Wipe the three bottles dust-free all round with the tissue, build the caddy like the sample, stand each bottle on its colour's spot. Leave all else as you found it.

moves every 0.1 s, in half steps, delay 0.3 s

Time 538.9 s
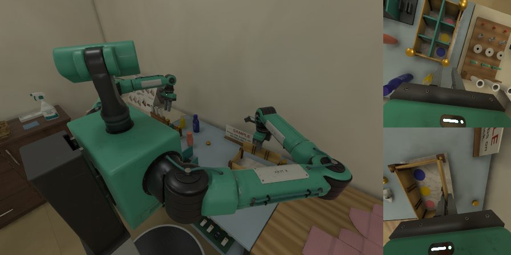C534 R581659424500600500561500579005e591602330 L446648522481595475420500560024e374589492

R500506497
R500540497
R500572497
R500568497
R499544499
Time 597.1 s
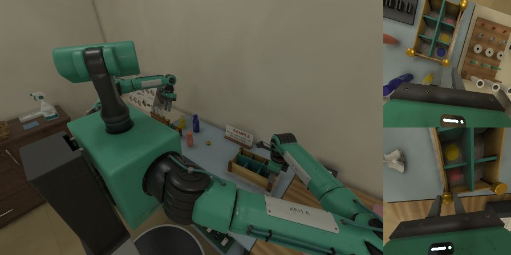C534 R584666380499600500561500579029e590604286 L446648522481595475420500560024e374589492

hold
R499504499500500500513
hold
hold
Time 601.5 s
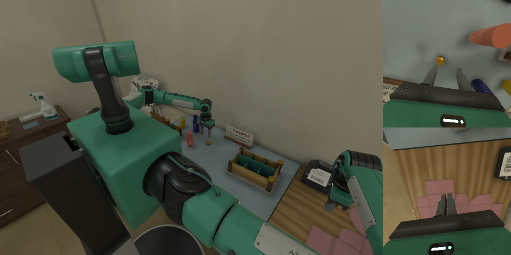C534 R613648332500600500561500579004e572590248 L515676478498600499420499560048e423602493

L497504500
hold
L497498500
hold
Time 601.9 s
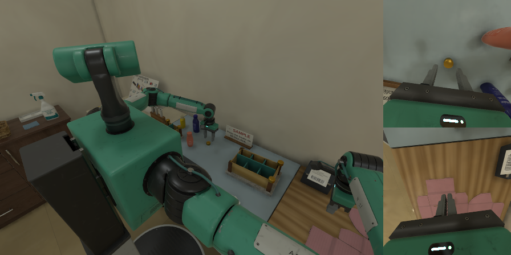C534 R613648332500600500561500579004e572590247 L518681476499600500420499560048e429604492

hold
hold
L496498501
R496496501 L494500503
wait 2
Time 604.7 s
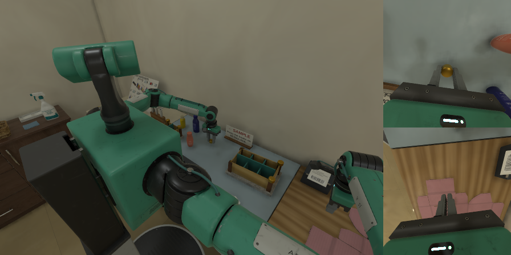C534 R613648332500600500561500579004e572590248 L523681470500600500420500560029e434605490

L569458436500500497500e578490457
L570458437e577486453
L569460439e574482450
L562464443
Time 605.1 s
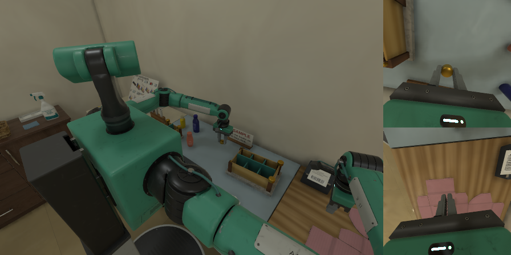C534 R613648332500600500561500579004e572590248 L540673456500600500420500560029e451602483

L555468450
L539476462
L526484475
L513496487
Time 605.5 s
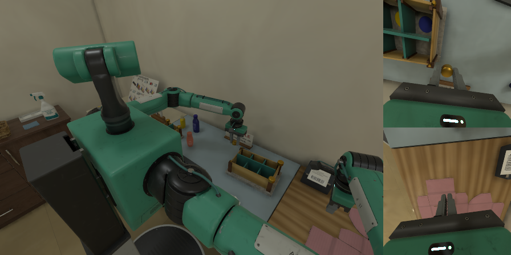C534 R613648332500600500561500579004e572590248 L555664443500600500420500560029e467598473

L503504494
hold
L496502501
hold
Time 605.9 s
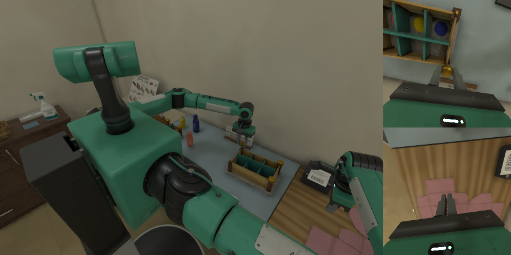C534 R613648332500600500561500579004e572590248 L562661437500600500420500560029e473598466

hold
hold
L500506506499498501500
L503512509497496503500
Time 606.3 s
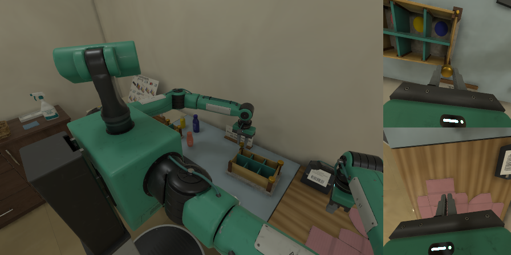C534 R613648332500600500561500579004e572590248 L562662437501600500420500560029e473598466

L501516504
L499516501
L496518499
L496520499
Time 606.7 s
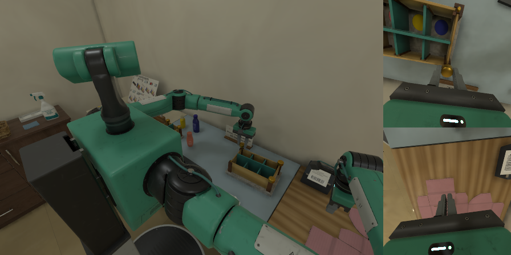C534 R613648332500600500561500579004e572590248 L563664438499600499419500559029e474599466

L497514500
L497506500
R499498501
hold
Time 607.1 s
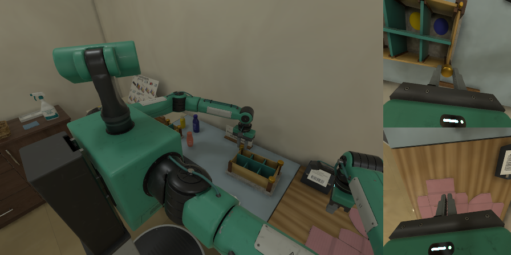C534 R613648332500600500561500579004e572590248 L563668438500600499419500559029e474602465

L497506500500500500513
hold
hold
hold
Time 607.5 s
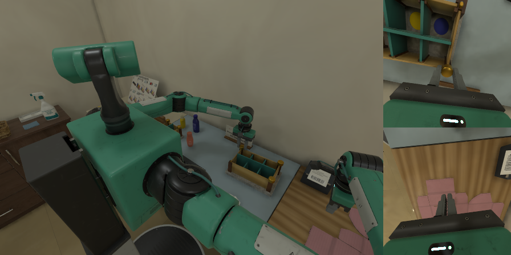C534 R613648332500600500561500579004e572590248 L563668438500600499419500559031e474602465

L496494499
L496474499
L497452500e507472499
L497462500
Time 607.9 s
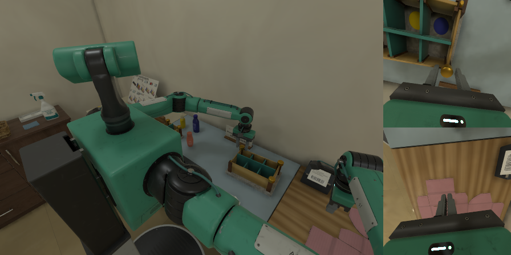C534 R613648332500600500561500579004e572590248 L563669438500600499419500559042e474602465

hold
hold
L497498500500500500465
L497498500
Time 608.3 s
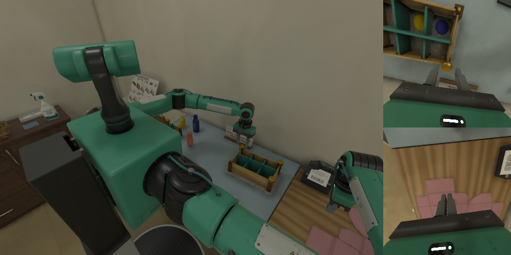C534 R613648332500600500561500579004e572590248 L563662438500600499419500559042e474598466

hold
hold
L497500500
L497514500
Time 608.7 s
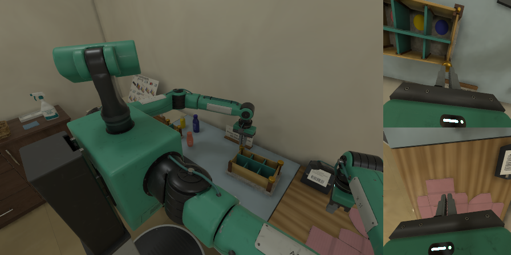C534 R613648332500600500561500579004e572590248 L563663438500600499419500559004e474598466

L497528500
L497532500
L496540499
L497544500
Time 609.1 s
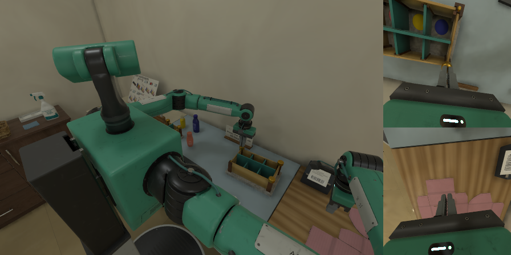C534 R613648332500600500561500579004e572590248 L563664438500600499419500559004e474599466

hold
hold
hold
L496520501
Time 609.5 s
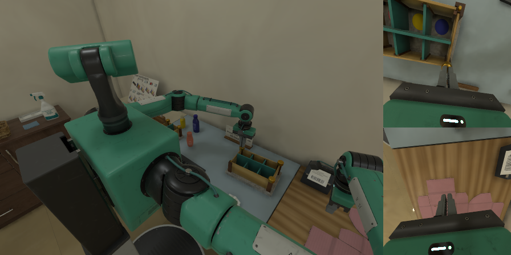C534 R612648332500600500561500579004e572590248 L563665438500600500419501559004e474600465

L493496498
L486474486e494478508
L474456467500500500540e493474510
L456468443501500499540e493484510
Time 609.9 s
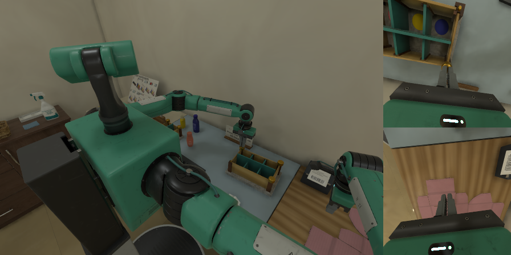C534 R613648332500600500561500579004e572590248 L563664438499600499419500559004e475600465

L443496424501500499534
L440514418
L442516417
L442514417e500514497
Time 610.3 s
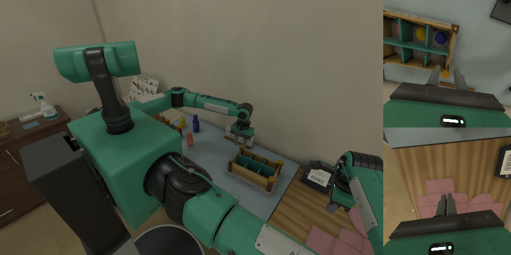C534 R613648332500600500561500579004e572590248 L557659428500600500419500559044e473596468

L439514414e506512492
L439514414e511508489
L441514416
L442514417
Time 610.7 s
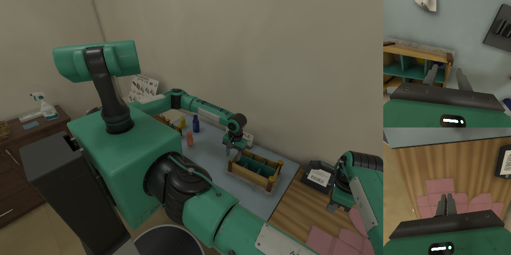C534 R613648332500600500561500579004e572590248 L544662410500600500419500559048e471599468

L440514418
L439514417500500500500
L441514416
L441514416e529514461
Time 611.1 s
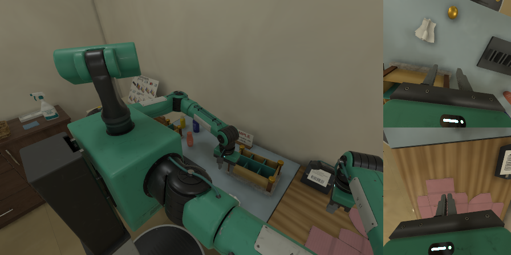C534 R613648332500600500561500579004e572591248 L532666391500600500419500559048e474601465

L442518420
L454532436
L468544456
L482548479
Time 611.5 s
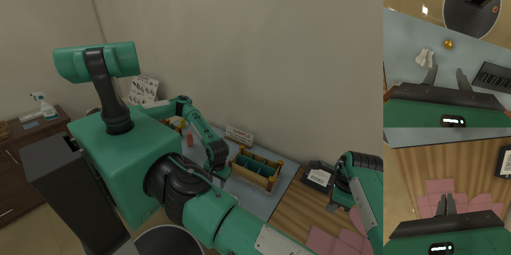C534 R613648332500600500561500579004e572591248 L519669373500600500419500559048e480605458

L492546494
L497528500
L499512501
hold
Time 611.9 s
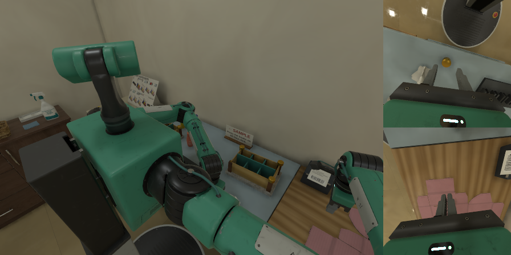C534 R613648332500600500561500579004e572590248 L513679364499600500419499559048e483611452

hold
hold
L499522499
L500544497
L500540497501500499500e500516492
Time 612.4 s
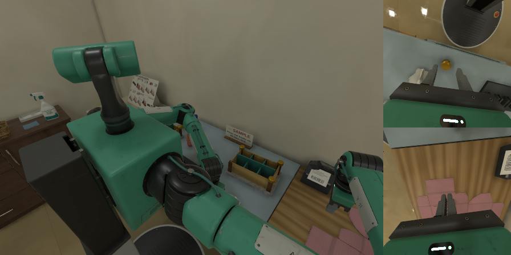C534 R613648332500600500561500579004e572590248 L513682364499600500419499559048e483614451

L499524499e503506492
L497512500
hold
hold
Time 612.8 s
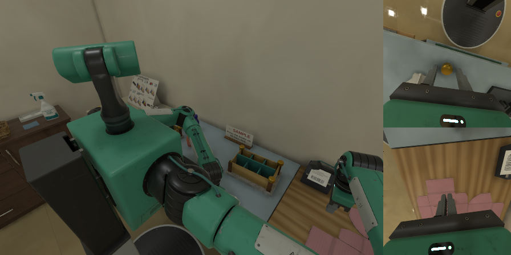C534 R613648332500600500561500579004e572590248 L514688364500600500419500559048e482617450

L499500499500500500460
L499500499500500500460
L497500500500500500467
hold
